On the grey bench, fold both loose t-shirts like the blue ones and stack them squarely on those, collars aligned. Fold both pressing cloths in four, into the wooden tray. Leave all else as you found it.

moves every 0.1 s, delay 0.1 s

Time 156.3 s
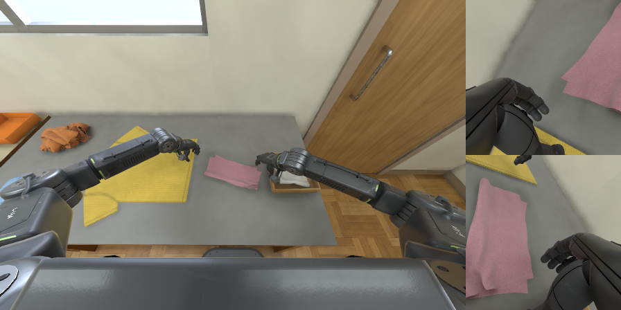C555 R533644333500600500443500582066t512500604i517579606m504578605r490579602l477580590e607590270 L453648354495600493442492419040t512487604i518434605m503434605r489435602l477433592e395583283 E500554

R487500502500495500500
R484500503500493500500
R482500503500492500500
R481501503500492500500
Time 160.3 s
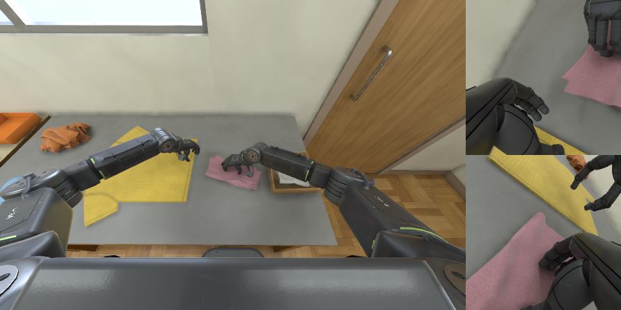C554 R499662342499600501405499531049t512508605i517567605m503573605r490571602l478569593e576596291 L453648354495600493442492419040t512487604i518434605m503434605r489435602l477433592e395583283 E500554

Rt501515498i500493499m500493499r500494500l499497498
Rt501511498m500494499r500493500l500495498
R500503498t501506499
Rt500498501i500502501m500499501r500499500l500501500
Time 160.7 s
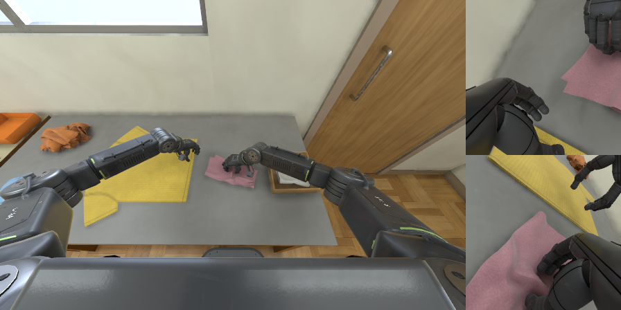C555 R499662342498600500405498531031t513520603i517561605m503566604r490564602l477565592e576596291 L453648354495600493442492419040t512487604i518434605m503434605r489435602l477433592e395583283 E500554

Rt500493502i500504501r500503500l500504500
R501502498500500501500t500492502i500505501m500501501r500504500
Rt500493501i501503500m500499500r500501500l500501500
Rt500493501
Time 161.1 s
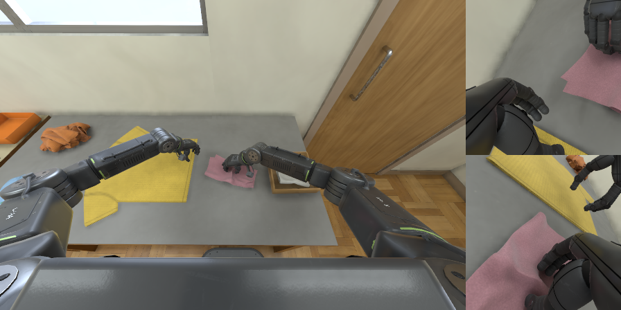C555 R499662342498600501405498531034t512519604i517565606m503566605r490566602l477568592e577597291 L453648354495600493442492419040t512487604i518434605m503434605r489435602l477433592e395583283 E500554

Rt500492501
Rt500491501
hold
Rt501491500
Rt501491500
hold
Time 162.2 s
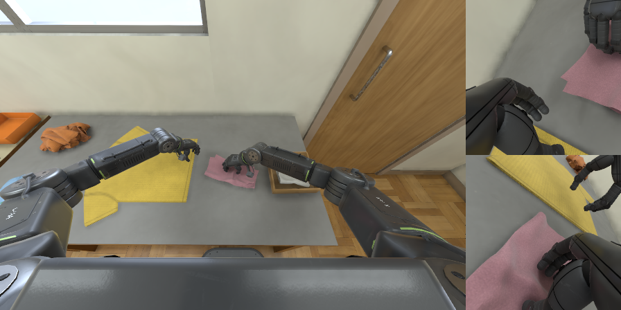C555 R499662342498600500405498531039t512513604i518564605m503564605r490563602l477565592e577597291 L453648354495600493442492419040t512487604i518434605m503434605r489435602l477433592e395583283 E500554

R501503498500500500500t501514498i500494499m500496499r500497500l500497500
R500503499500500499500i500495499r500497500l500497500
R499502499500500498500t500503500i500498500m500497500r500496500l500496500
Rt500498501
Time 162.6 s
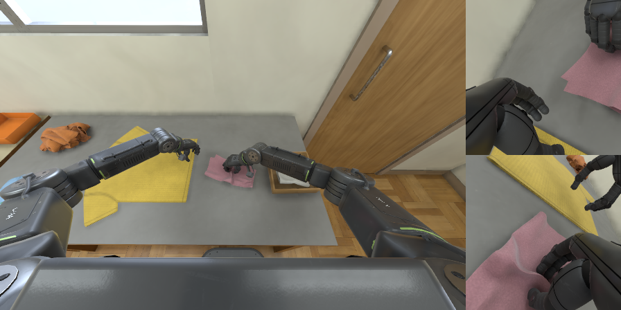C555 R499663342498600500405498531021t513526602i517558604m503560604r490558602l477560592e576597291 L453648354495600493442491419040t512487604i518434605m503434605r489435602l477433592e395583283 E500554

R501502498t500496502m500499501r500497500l500497500
Ri500501501
R502503498499500499500t500497501m500499501r500498500l500498500
Rt500496501r500499500l500499500
Rt499495501i501503501m500501501r500503500l500503500
Rt499494501i501504501m500502501r500507500l500507500
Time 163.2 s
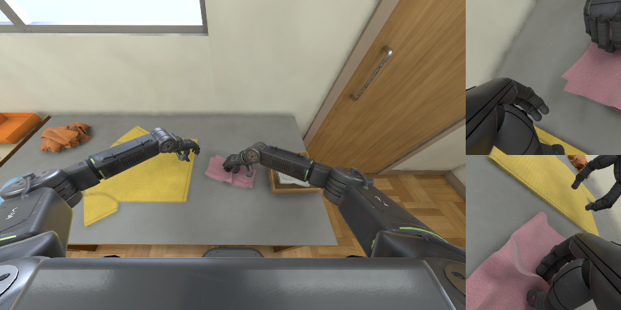C555 R499662342500600500405500531022t513523604i517557605m503559605r490554602l477556592e576596291 L453648354495600493442492419040t512487604i518434605m503434605r489435602l477433592e395583283 E500554

Rt500494500m500503500r500507500l500508500
Rt500494500i500505500r500505500l500505500
Rt500494500i500505500
Rt500495501i500506501m500502501
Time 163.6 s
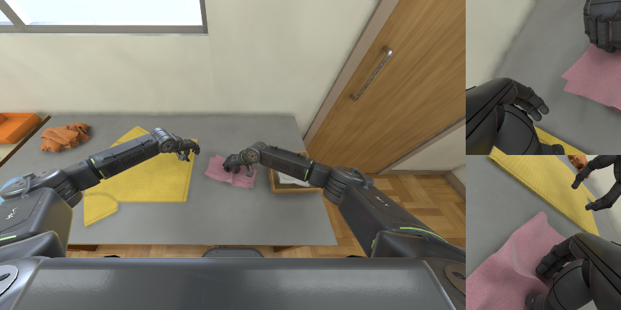C555 R499662342500600500405500531027t513519604i517558605m503561605r490561602l477563592e576596291 L453648354495600493442492419040t512487604i518434605m503434605r489435602l477433592e395583283 E500554

Rt500496501i500504501r500499500l500499500
Rt500502500i500501500m500501500r500495500l500495500
Rt501509499i500497500m500499500r500494500
R501503499500501500500t501515497i500494499m500497499l500496500
Rt501514497i500493499
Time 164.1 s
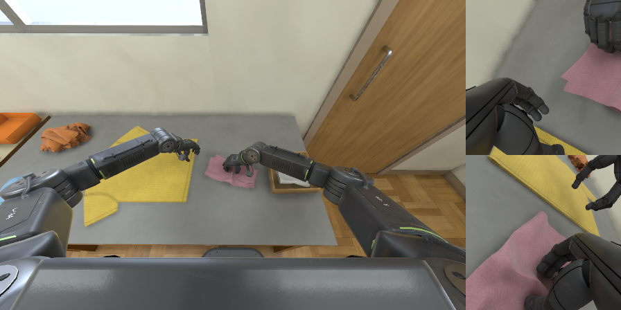C554 R499662342500600500405500531029t513519604i517560605m503561605r490558602l477560592e576596292 L453648354495600493442492419040t512487604i518434605m503434605r489435602l477433592e395583283 E500554

R501503498500500501500t501510498i500493499m500496500r500498500l500498500
R502502498t500506499i500495499m500496500r500497500l500497500
R502502498500500501500t500504499i500496499l500497500
R502502498501500501500t500504499i500496500m500497500r500497500l500496500
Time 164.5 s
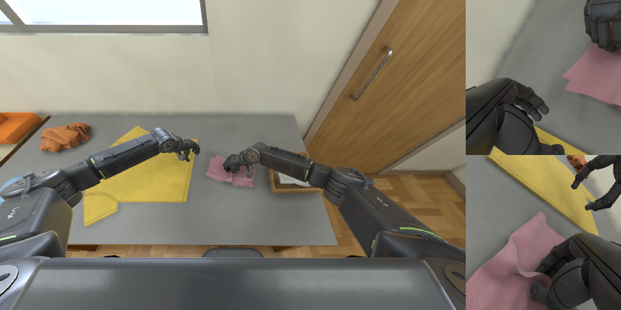C555 R499663342499600500405499531008t514534601i517552604m503556604r490554602l477557592e576597291 L453648354495600493442492419040t512487604i518434605m503434605r489435602l477433592e395583283 E500554

R502501498501500502500m500497500r500497500
Ri500497500l500497500
Rt500503499i500497499m500497500r500497500l500497500
R501501499500500501500i500497499
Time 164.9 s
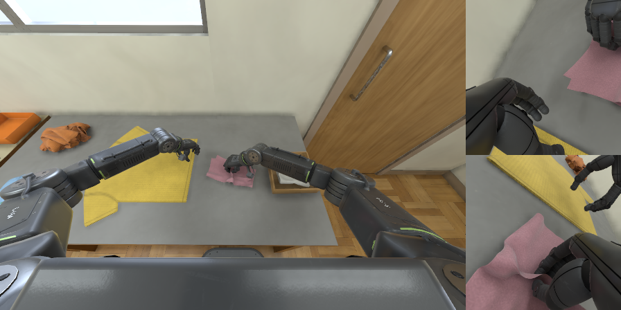C555 R499663342497600501405497531003t514536601i517550604m503553604r490551602l477553592e577597290 L453648354495600493442492419040t512487604i518434605m503434605r489435602l477433592e395583283 E500554

R501501499500500502500
Ri500497500
R502500499t500503499m500499500r500499500l500499500
R502500499501500501500m500498500
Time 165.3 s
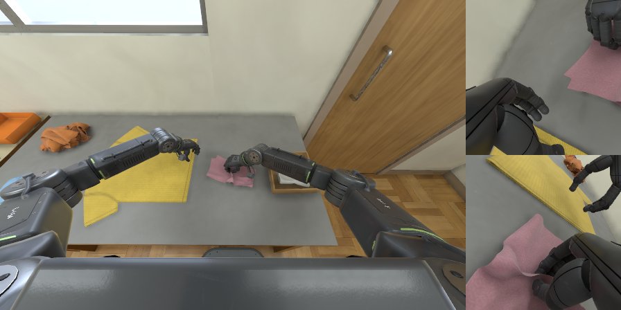C555 R499663342495600501405495531001t514536601i517549603m503552604r490549602l476551592e577597290 L453648354495600493442492419040t512487604i518434605m503434605r489435602l477433592e395583283 E500554

Rt500504499i500496499r500498500l500499500
Rm500498500l500499500
Rt500504499l500498500
Ri500495499
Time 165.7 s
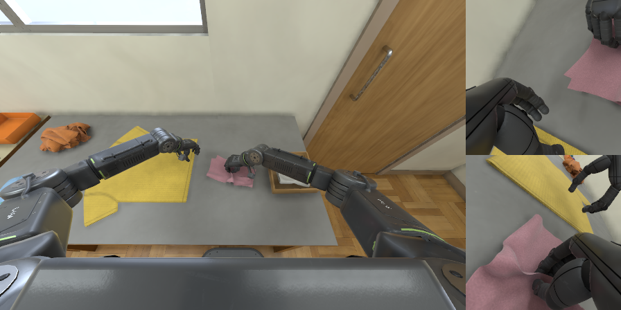C555 R499663342494600502405494530000t514537601i518549604m503549604r490547602l476549592e578598289 L453648354495600493442492419040t512487604i518434605m503434605r489435602l477433592e395583283 E500554

Rt500505499m500499500r500499500
hold
Ri499494498m500498500r500498500l501499500
Rt501506498
Rl500499500
Ri500493498l500499500
hold
Rm500499500r500499500
R501499499l500499500
R501497498t500507498
R501494499
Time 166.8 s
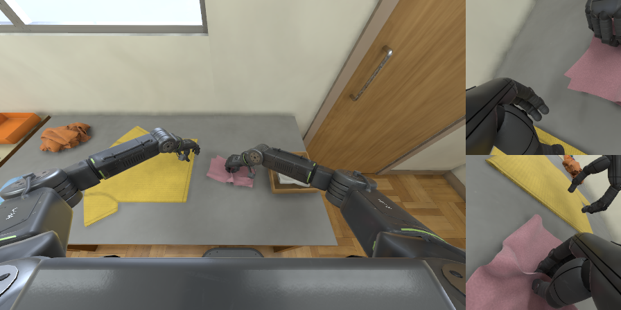C555 R499662342494600502405494530000t514537602i518549605m503547604r490545602l477546592e578597290 L453648354495600493442492419040t512487604i518434605m503434605r489435602l477433592e395583283 E500554

R500491499i499492497m500499499r500499500
R500488499t501507497m500498499l500499500
R500487499
R500486499t501507497i500491497
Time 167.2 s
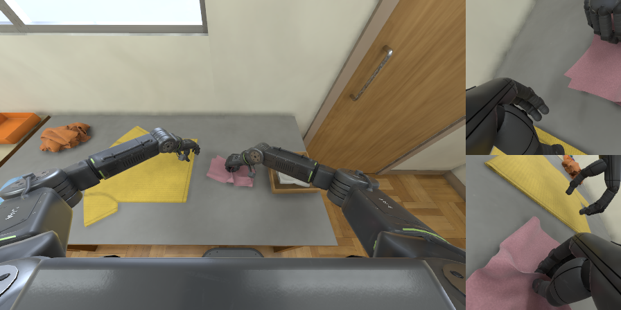C555 R499660342494600502405494531000t513538602i517549605m503547604r490544603l477546592e579597290 L453648354495600493442491419040t512487604i518434605m503434605r489435602l477433592e395583283 E500554

R501486499
R501486499e504492504
R501486499
R500486499
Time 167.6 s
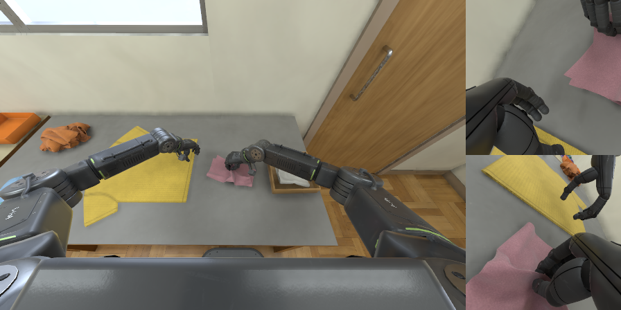C555 R499656342494600502405494531000t513538602i518549605m503546604r490544602l477545592e580595290 L453648354495600493442491419040t512487604i518434605m503434605r489435602l477433592e395583283 E500554

R500487498
R500488499
R500489499
R500490499
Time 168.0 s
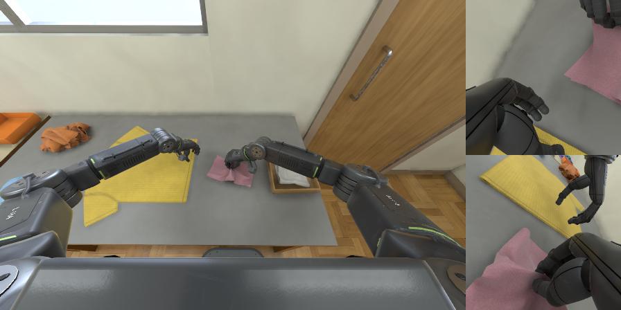C555 R499652342494600502405494530000t513538602i518549605m503546604r490544602l477545592e582593291 L453648354495600493442491419040t512487604i518434605m503434605r489435602l477433592e395583283 E500554

R501492499
hold
R501497499
hold
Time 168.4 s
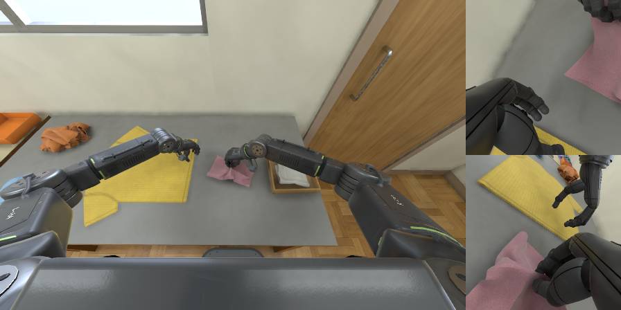C555 R499649342494600502405494531000t513538602i518549605m503546604r490544602l477545592e582592291 L453648354495600493442491419040t512487604i518434605m503434605r489435602l477433592e395583283 E500554

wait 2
R500501499
R500504499
R501507498
R501509498499500499500
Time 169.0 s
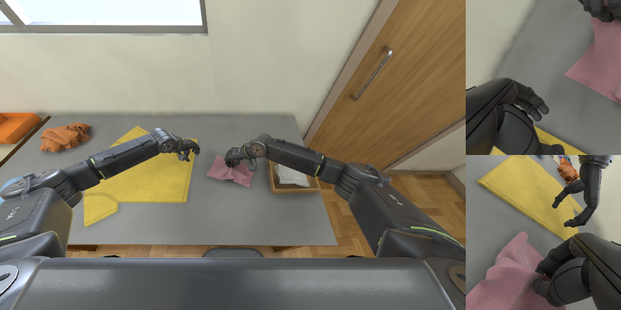C555 R499650342494600502405494531000t513538602i518549605m503546604r490544602l477545592e582592291 L453648354495600493442491419040t512487604i518434605m503434605r489435602l477433592e395583283 E500554

R502511498
R501512498
R501513498500501499500
R501512498
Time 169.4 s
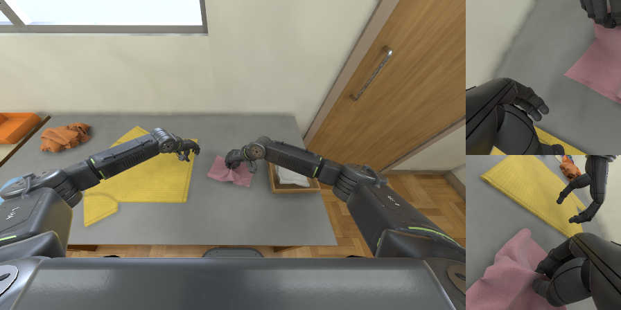C555 R500653342495600501405495531000t513538602i518549605m503546604r490544602l477545592e581593291 L453648354495600493442492419040t512487604i518434605m503434605r489435602l477433592e395583283 E500554

R501512499500500499500
R501511499
R501509499500500499500
R501507499t500506498i499492498m500499500
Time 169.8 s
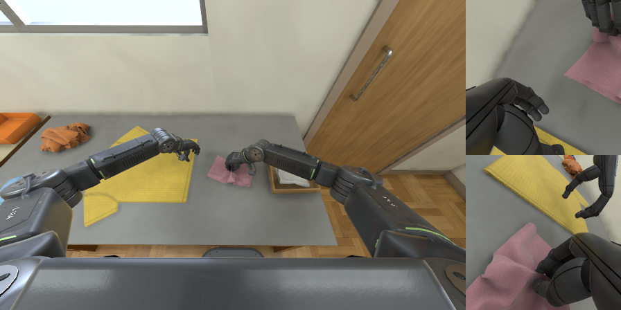C555 R500657341496600501405496531000t513538602i518549605m503546604r490544602l477545592e580595291 L453648354495600493442492419040t512487604i518434605m503434605r489435602l477433592e395583283 E500554

R501504498t500504499i499493498
Rt500503499i499494498m500500501
R501501499t500501499i500496498m500501500r500501500l500502500
Rt500495501i500499499m500503501r500505500l500505500
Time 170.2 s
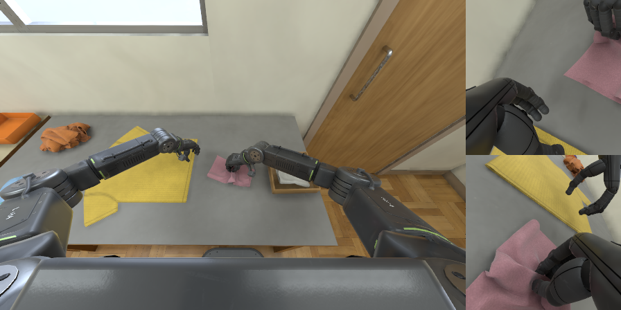C555 R500659341497600501405497531000t513537603i517548606m503546604r490544602l477545592e579596290 L453648354495600493442492419040t512487604i518434605m503434605r489435602l477433592e395583283 E500554

R500500499500500499500t500490502i500503500m500506501r500509500l500506500
Rm500504501r500507500l500506500
Rt500491501i500506500m500505500r500507500l500506500
Rt500496500i500503500m500502500r500502500
